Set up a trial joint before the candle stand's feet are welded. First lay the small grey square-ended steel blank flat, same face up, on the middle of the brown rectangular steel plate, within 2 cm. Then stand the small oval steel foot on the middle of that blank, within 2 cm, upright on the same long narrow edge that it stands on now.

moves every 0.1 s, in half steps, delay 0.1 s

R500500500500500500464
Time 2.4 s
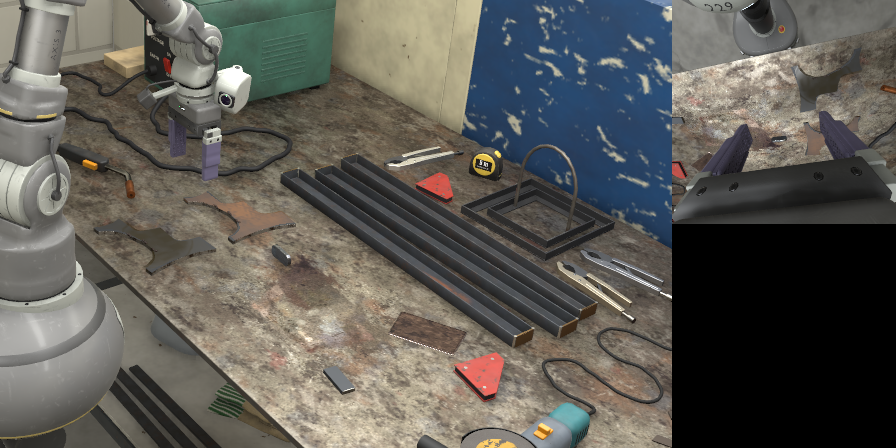C530 R457721671500600500436500577094e415608621

R510504490500490500500
R528512471500476500500
R551524447500462500500
R572534428500458500500
R581540416500456500500
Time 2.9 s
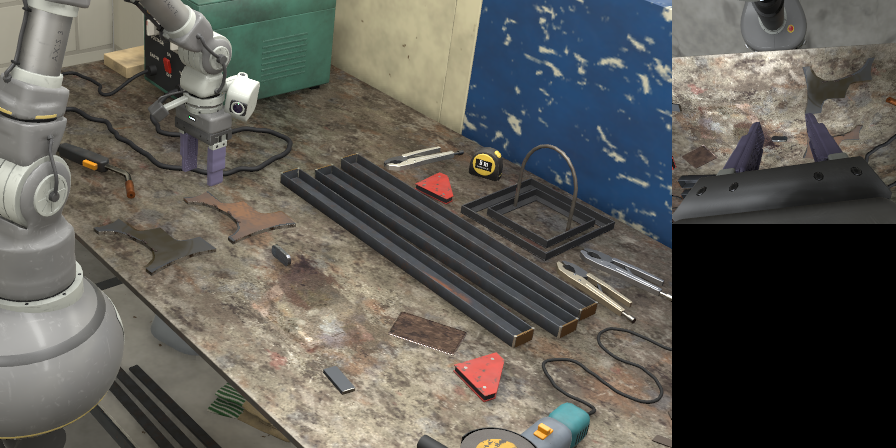C530 R463724665500600500424500565058e417609621

R586542410500456500500
R586544410500456498500
R586546410500456498500
R586546412500456498500
R586546412500456500500
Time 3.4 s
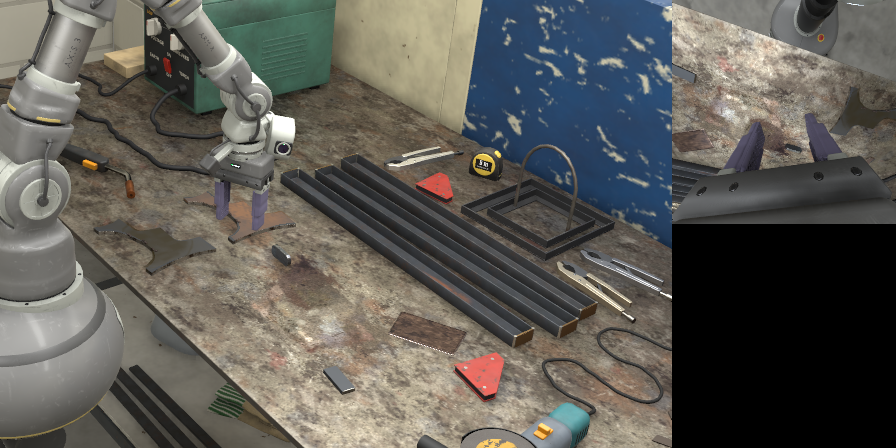C530 R482734645500600500406500535058e430612621

R586548412500456500500
R586552412500458500500
R584554413500456498500
R585554415501456498500
R583556415501456498500
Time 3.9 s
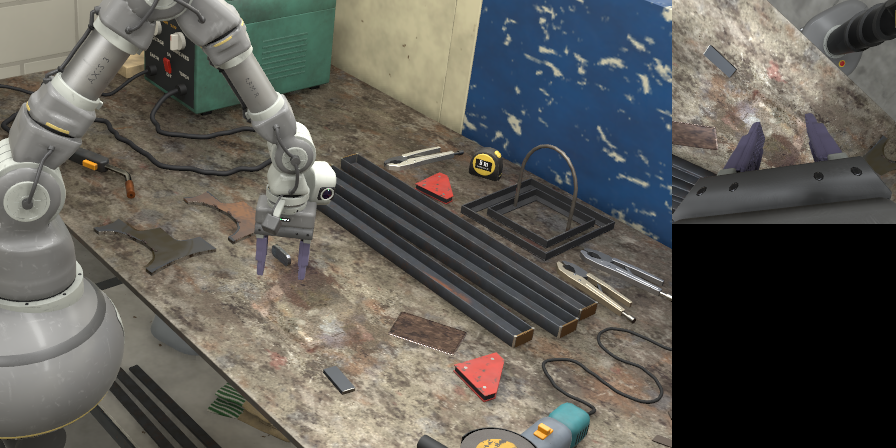C530 R501746625499600500400499501058e449620616

R583558417500456498500
R581562418500456498500
R580566420500456498500
R570562430501458498500
R555552444500458498500
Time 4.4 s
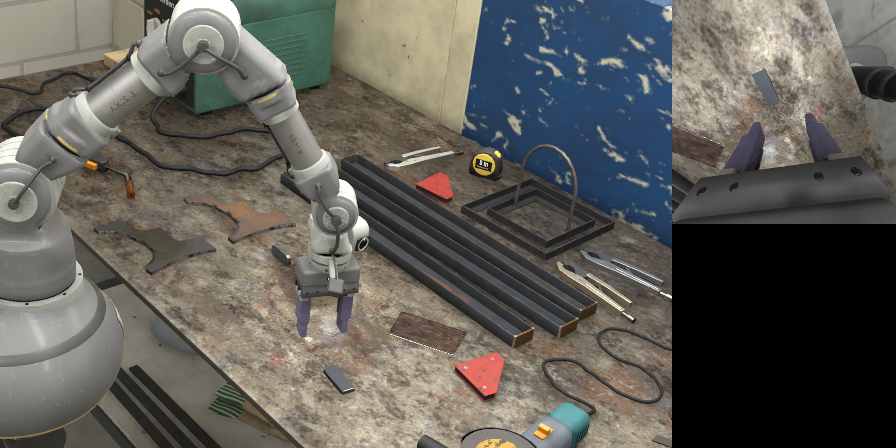C530 R520761605499600500406499466058e468633603

R534532468500466498500
R515516486
hold
hold
R500498500
R500498500500500500500
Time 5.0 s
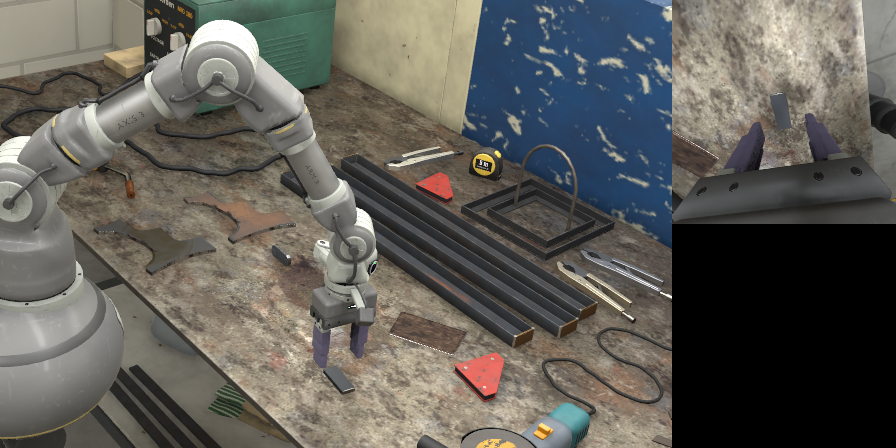C530 R526766599500600500414500450058e474640596

R500502500
R506520499
R509538496500498500500e521530503
R509548496e525536502
R507546496e523534503
R503536497
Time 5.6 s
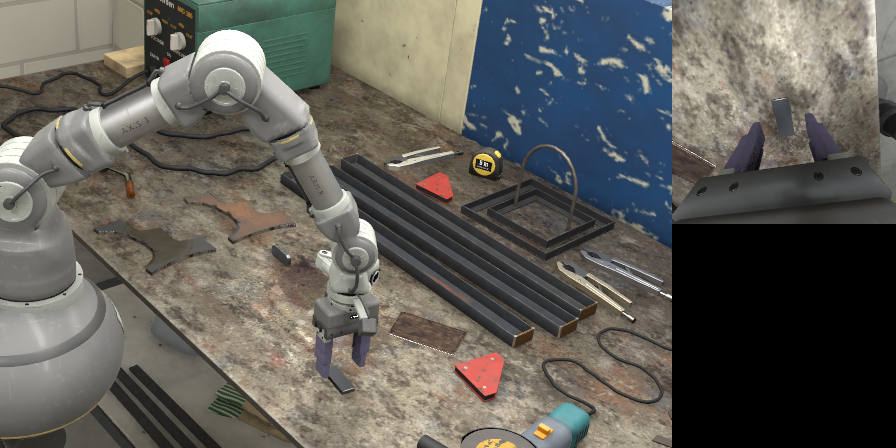C530 R527772599500600500414500449058e477645596

R502528500
hold
R498506500
hold
R498500500500500500460
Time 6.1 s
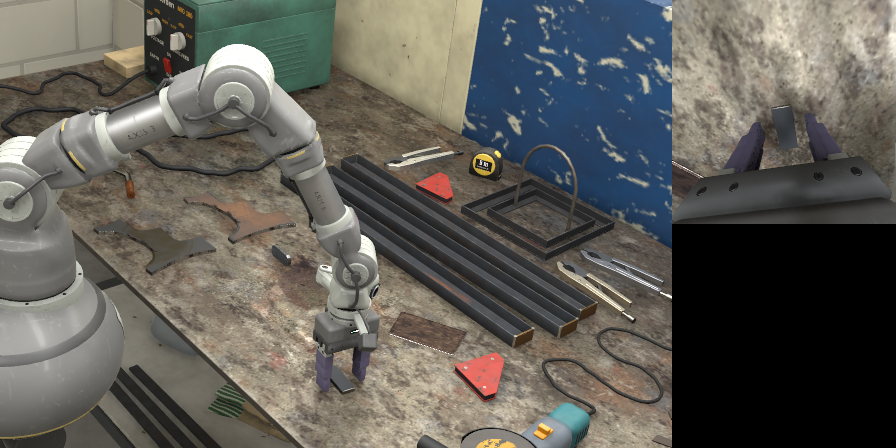C530 R528778599500600500414500449058e480649597

R500498500500500500460
R500498500500500500460
hold
R500500500500500500460
R498500500500500500467
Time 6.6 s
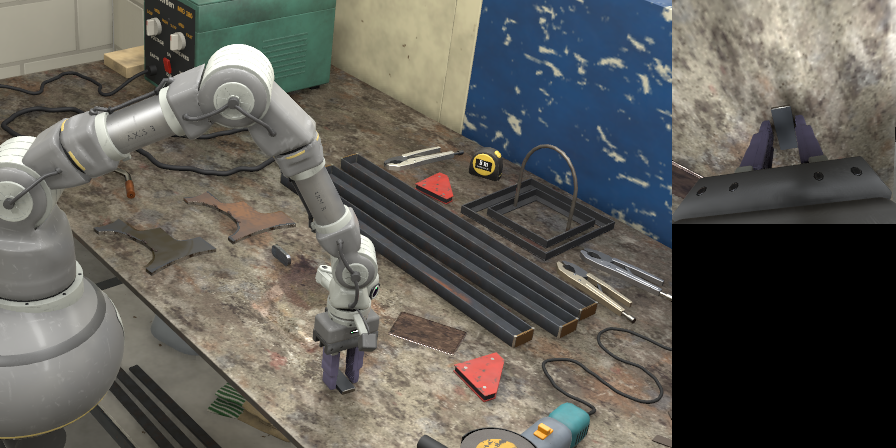C530 R527778598500600500414500449025e480649597

hold
hold
R500500500
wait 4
R503478503
R509454510
R525432527500498500500
R543426543500496500500
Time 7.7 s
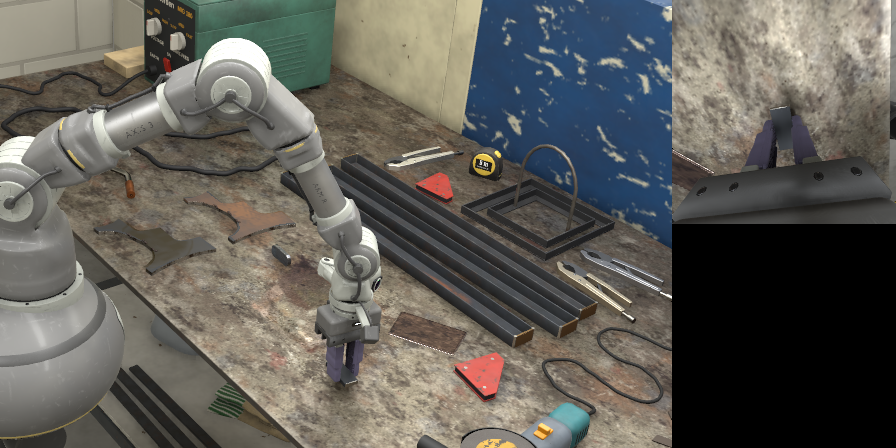C530 R528773599500600500414500449024e479647597

R561436562500494500500
R570452572500494500500
R576474579500494500500
R579488582
R581500582501496498500
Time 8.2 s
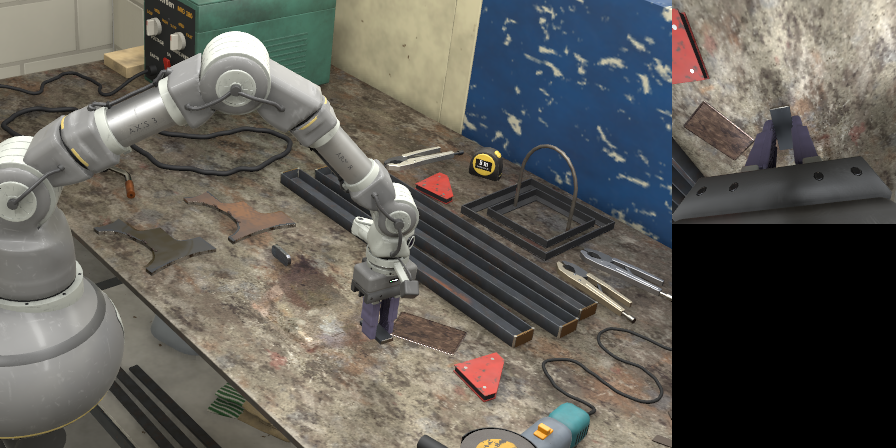C530 R543761614499600500416499445024e479647604

R579506584501494498500
R579514582501494498500
R576522579500494498500
R564524565500494498500
R549522550501494498500
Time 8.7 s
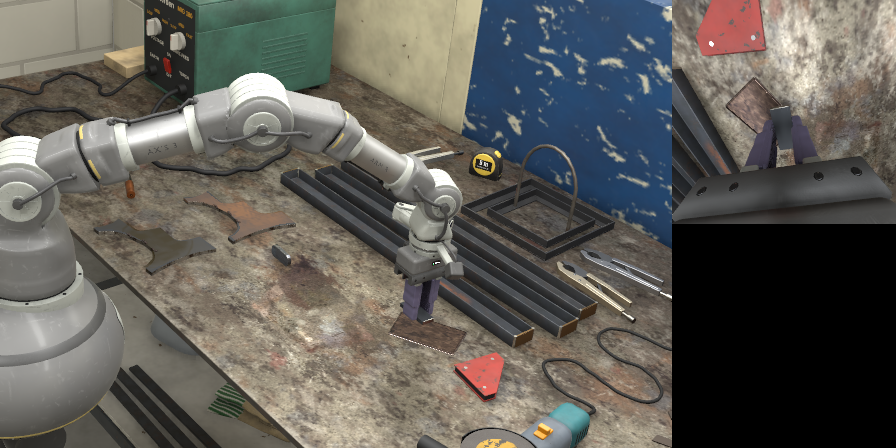C530 R561764633499600500419499442024e487666613

R529514526
hold
hold
hold
hold
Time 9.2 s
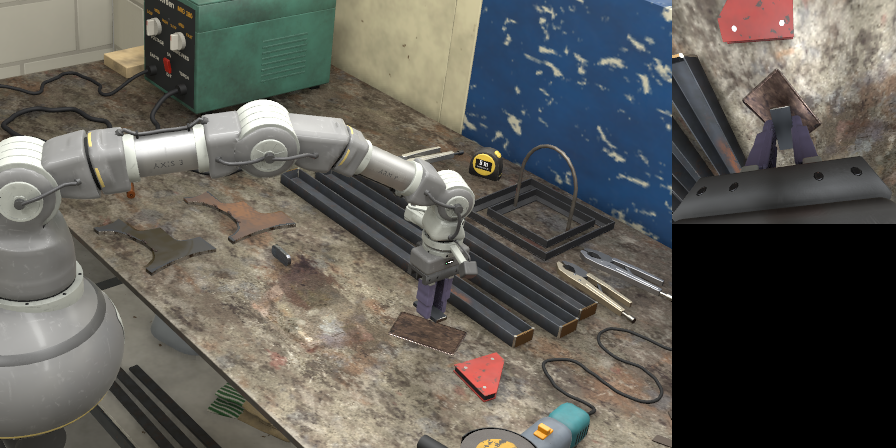C530 R566766637500600500420500440024e490679617

R500518500
R502538500
R502548500
R504542499
R502530500
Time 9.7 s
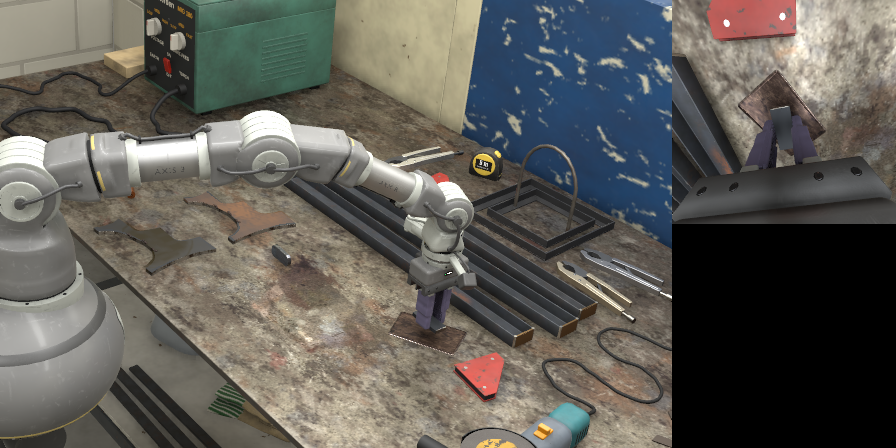C530 R567774637500600500420500440024e490684617

R500522500
R500514500
R498508500
hold
hold
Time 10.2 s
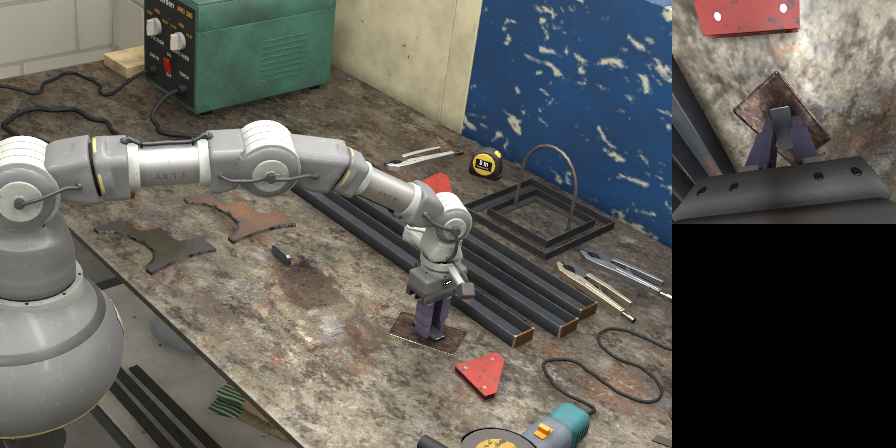C530 R567777637500600500420500440024e491687618

R500502500500500500510
R500500500500500500526
hold
hold
hold
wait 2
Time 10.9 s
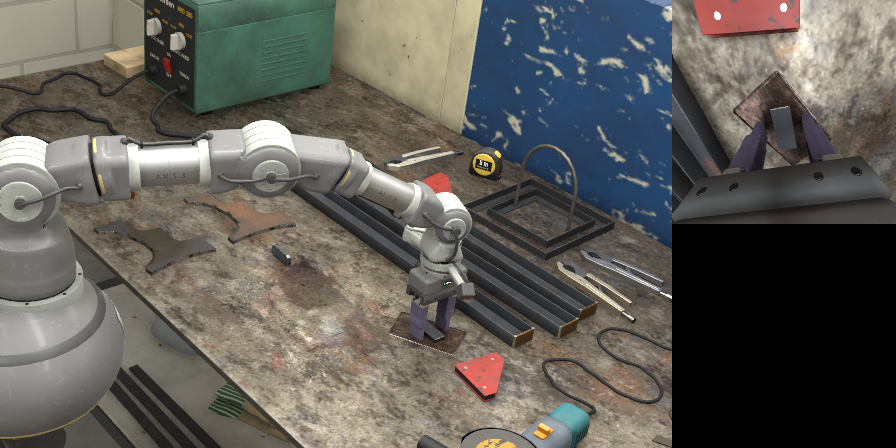C530 R567777637500600500420500440050e491687618

R493474504
R482452510
R460432530
R433432546
R414442563e457386537
R403458570
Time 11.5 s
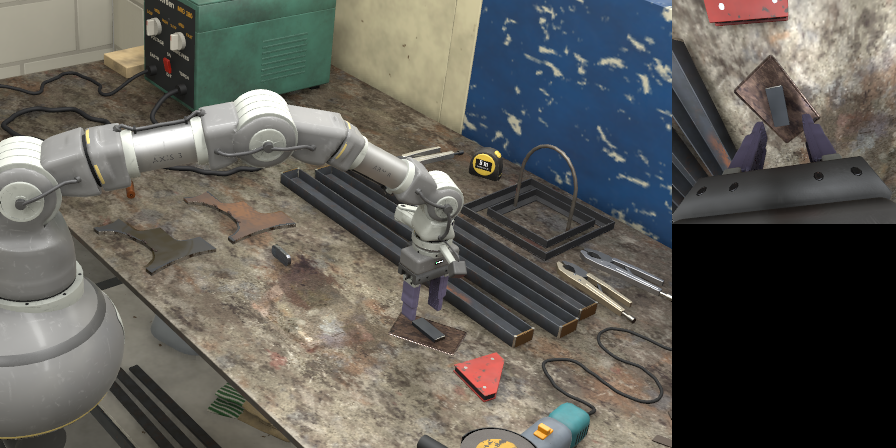C530 R561767642501600500420501440050e488672619

R398472573
R396482573
R394490576
R396496575
R396500575
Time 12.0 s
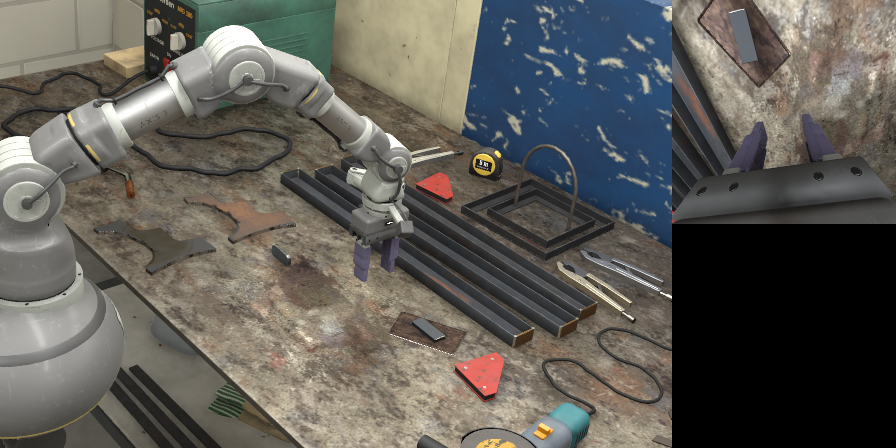C530 R538761659501600500420501440050e476652629

R396504573
R396508573
R396512575
R398516575
R402518572
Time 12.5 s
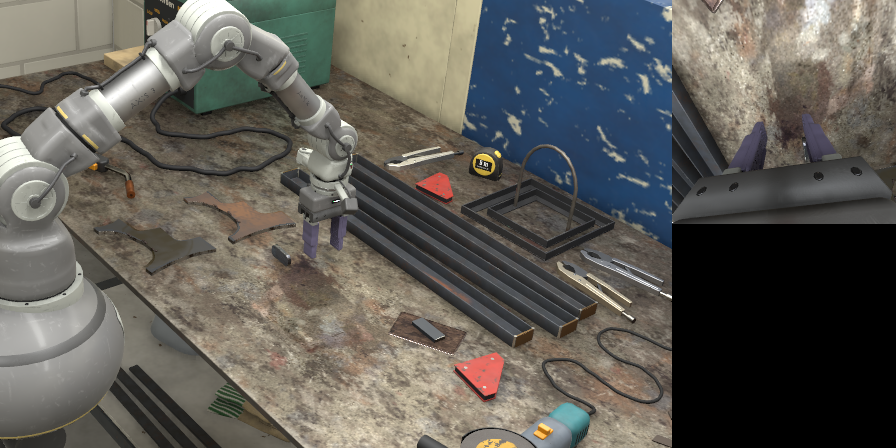C530 R515762676500600500420500440050e466645639

R417518558
R436516544
R465510525
hold
hold
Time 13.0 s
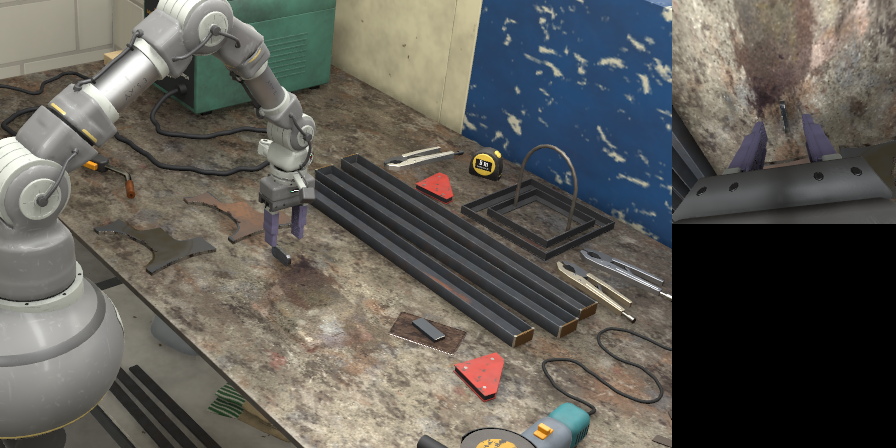C530 R498766689500600500420500440050e458644648

hold
R498518500500502500500
R496536501500504500500e504524518
R496548501500504500500e507530521
R499544502e508528519
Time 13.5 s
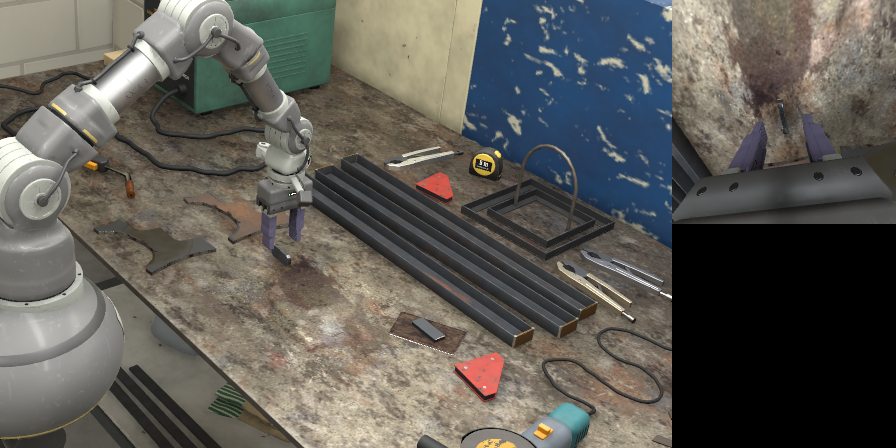C530 R497769689500600500419500441050e459646650

R498536500500502500500
R500528500
R500516498
hold
hold
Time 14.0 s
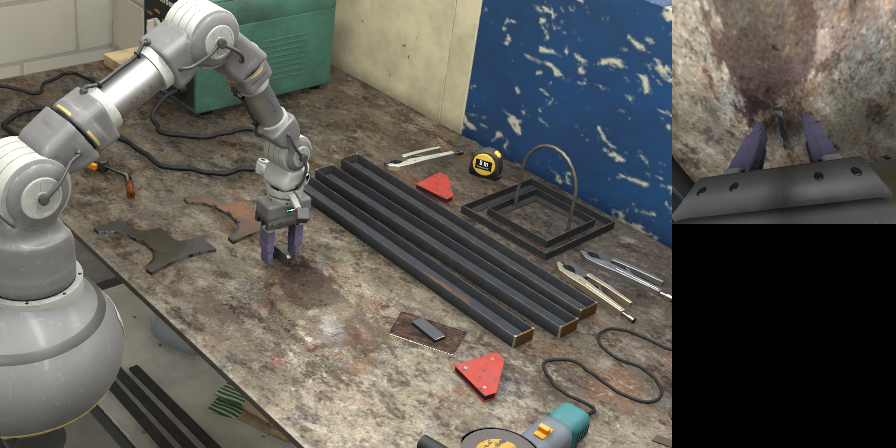C530 R497777689500600500418500442050e461651653

R500498500500500500460
R500498500500500500460
R500498500500500500460
hold
R500500500500500500471
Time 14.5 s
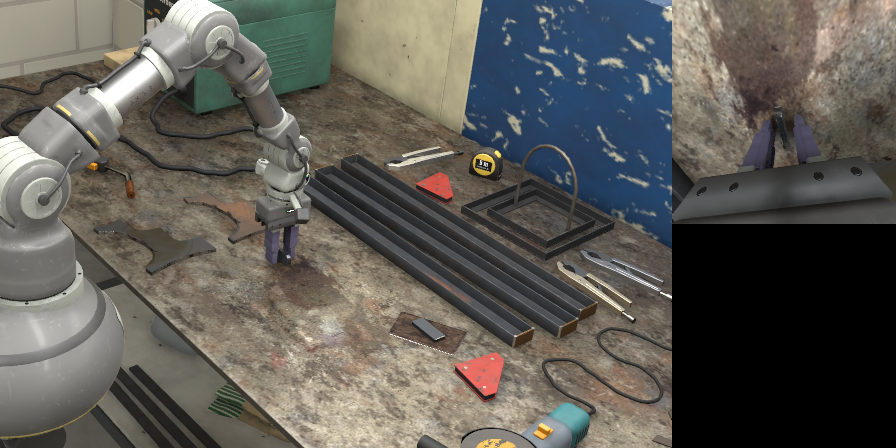C530 R497777689500600500418500442010e461651653

hold
hold
hold
hold
hold
hold
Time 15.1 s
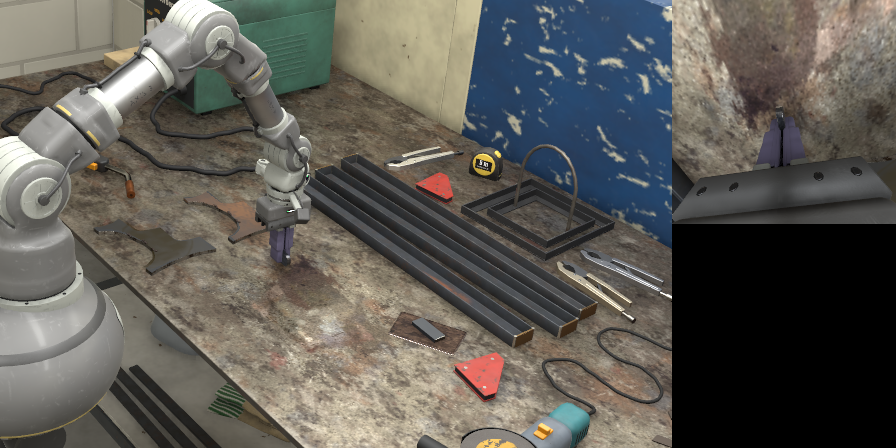C530 R497777689500600500418500442007e461651653

hold
R505476495
R516452488
R540432470
R563430453
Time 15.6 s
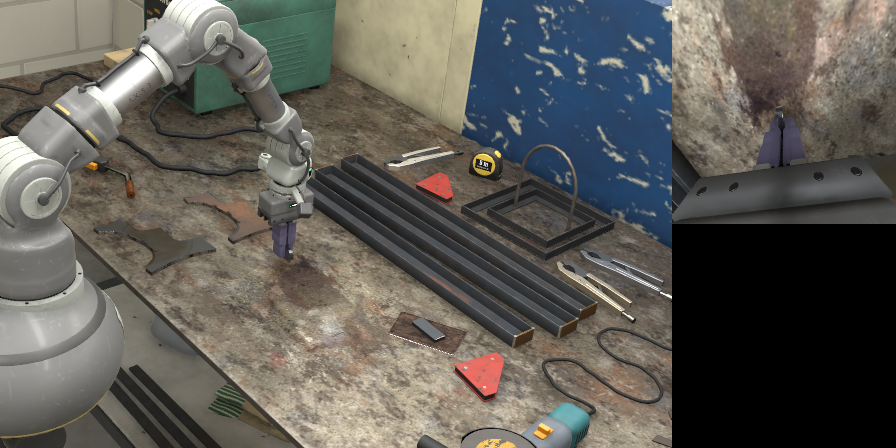C530 R499772688500600500418500442007e460649651

R584440437500498500500
R595454431
R600468428
R602478425
R602486425
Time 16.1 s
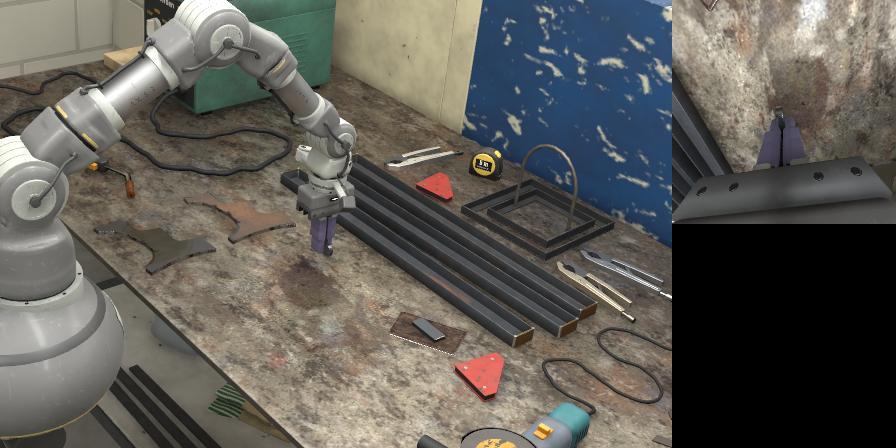C530 R519761673500600500419500442007e466645639

R604492425
R604498425500498500500
R604500425
R604504425e545558463
R602508425
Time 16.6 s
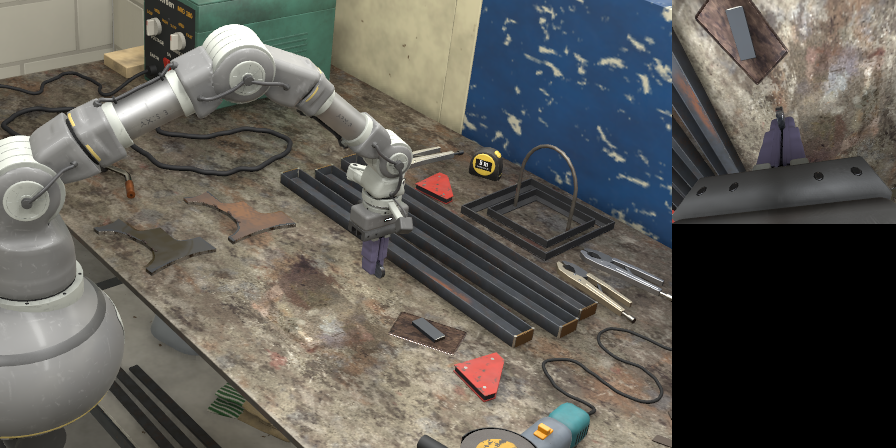C530 R542759656499600500419499441007e477653627

R602514425
R598518428500498498500
R585518439
R563516455
R535510475
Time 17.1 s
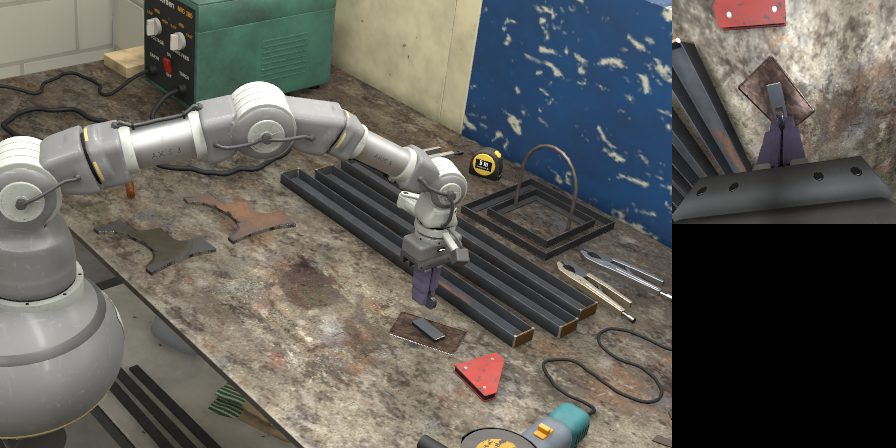C530 R565763639499600500420499440007e489675618

hold
hold
hold
hold
R500518500
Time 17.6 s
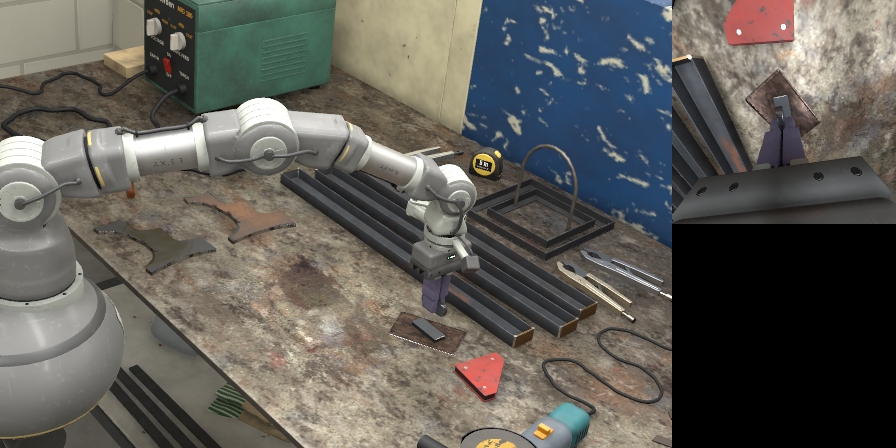C530 R567764637500600500420500440007e489678618

R500538500
R500548498
R500542500
R500530500
R500522500
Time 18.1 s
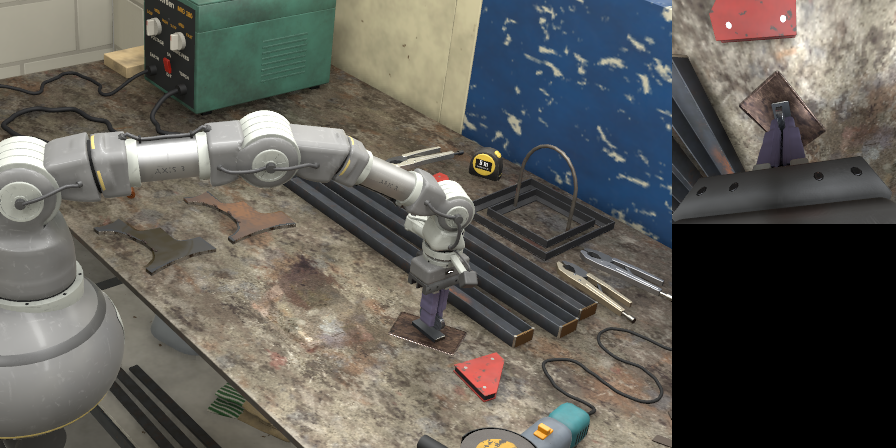C530 R567773637500600500420500440007e490684618

R500514500
R498506500
R498502500
hold
hold
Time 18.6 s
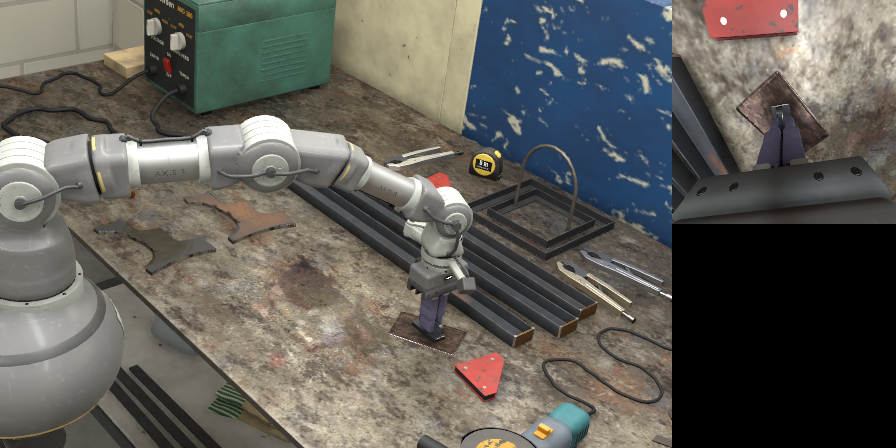C530 R567774637500600500420500440007e490685618

R498502500500500500540
R498502500500500500540
R498502500500500500540
R498502500500500502540
R500500500500500500529
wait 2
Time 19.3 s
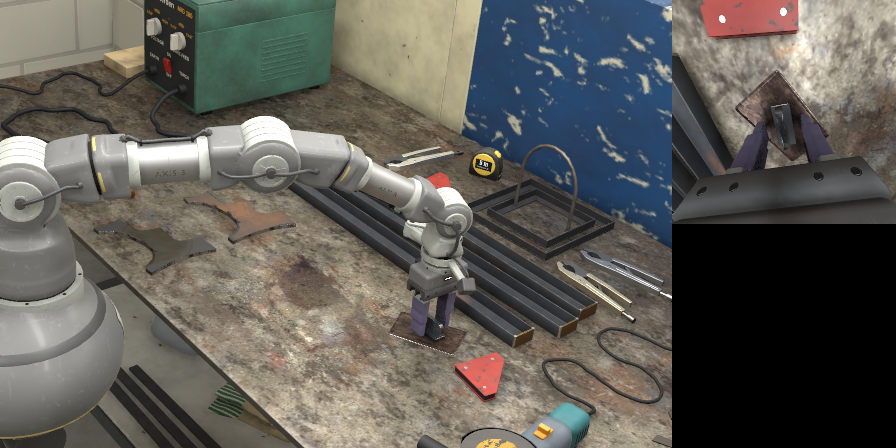C530 R567775638500600500420500440047e490686618

hold
hold
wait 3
R500480500
R500458500
R500430498
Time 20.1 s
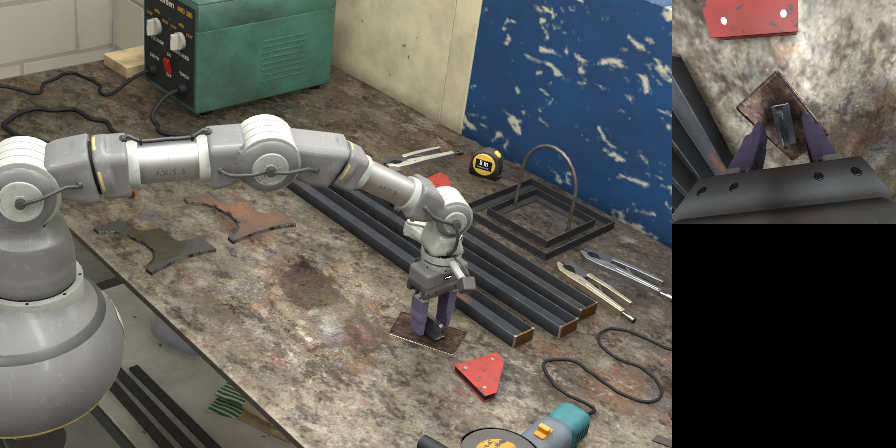C530 R567773638500600499420500440050e490685618

R498414499
R500404500
R498404500
R498420500
R498438499500500502500
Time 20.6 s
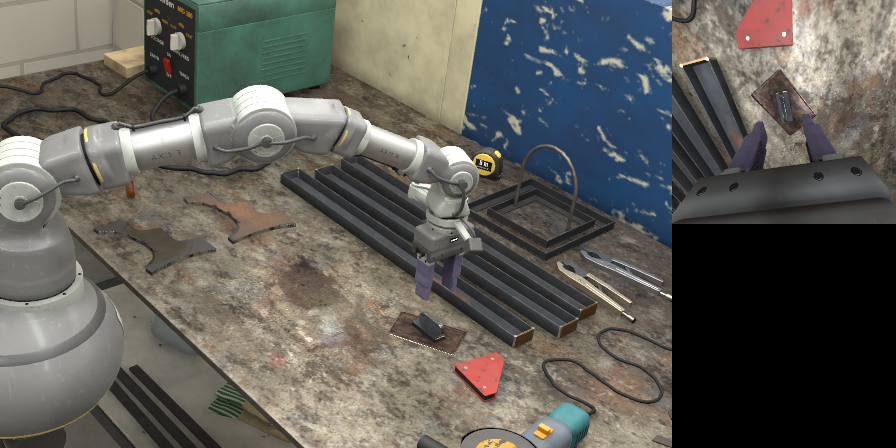C530 R567753637501600500420500440050e488673617

R500464500
hold
hold
hold
hold
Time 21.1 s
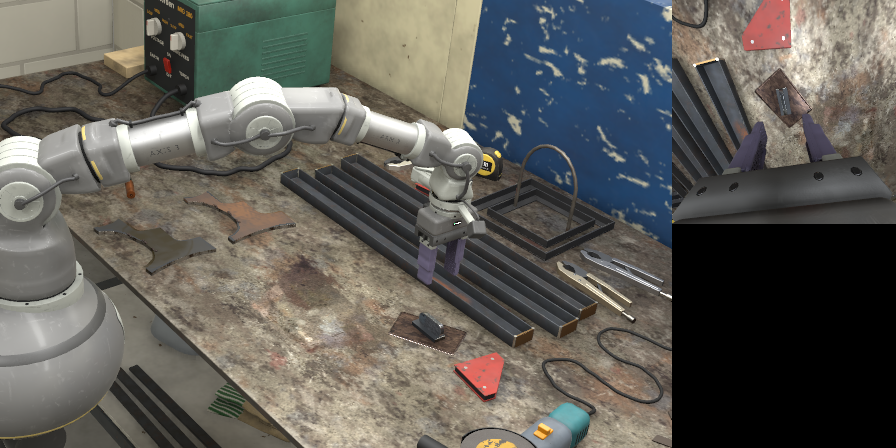C530 R567747637500600500420500440050e487669617

hold
hold
hold
hold
hold
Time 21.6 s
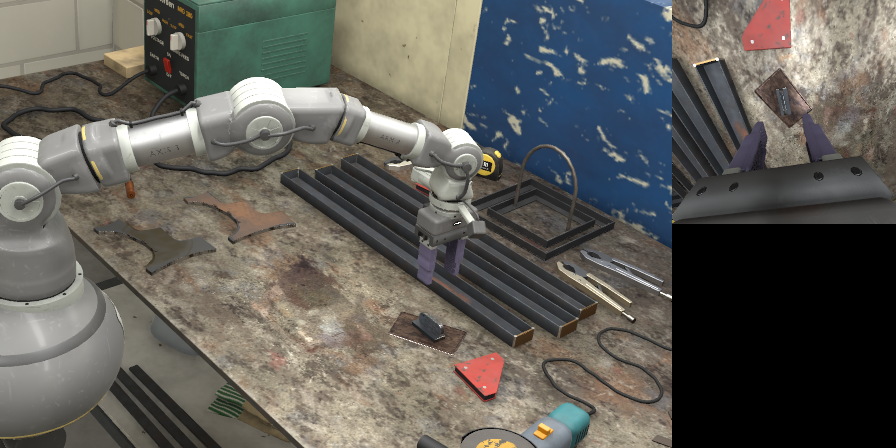C530 R567747637500600500420500440050e487669617

hold
hold
hold
hold
hold
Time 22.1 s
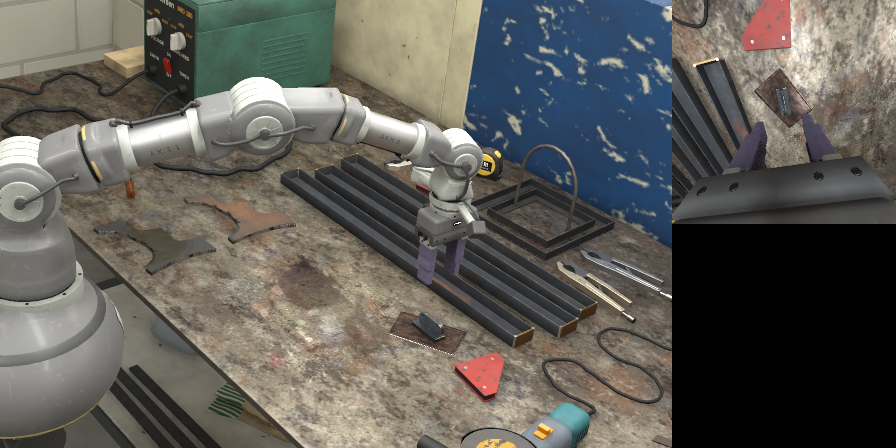C530 R567747637500600500420500440050e487669617

done
